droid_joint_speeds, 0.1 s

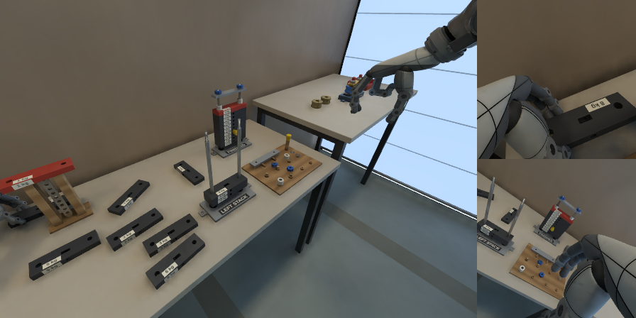R joints 109 106 -86 119 110 -64 11, 534 -421 372, 0 0 -100, 90 43 0, 61, tips 12 12 134, 26 90 136, 7 90 136, -11 43 71. L joints 38 75 -50 76 73 -34 50, 711 606 19, 17 -33 -93, -88 -47 0, 46, tips 14 -20 134, 26 -82 135, 7 -82 135, -11 -43 71. Torso joints 615. Base. Head -11 36. Camera 140 -16 570, 79 -15 -59, -19 -98 0

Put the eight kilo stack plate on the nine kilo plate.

[0.00, 0.00, 0.00, 0.00, 0.00, 0.00, 0.00, 0.41, 0.000, 0.000, 0.000, 0.000, 0.000, 0.000, 0.000, 0.000, 0.000, 0.000, 0.000, 0.000, 0.01, 0.02, 0.01, 0.00, 0.04, -0.02, -0.03, 0.72, 0.003, -0.037, -0.022, 0.001, 0.030, -0.010, -0.001, 0.034, -0.013, 0.000, 0.000, 0.000, 0.000, 0.000, 0.000, 0.00, 0.00, 0.00]
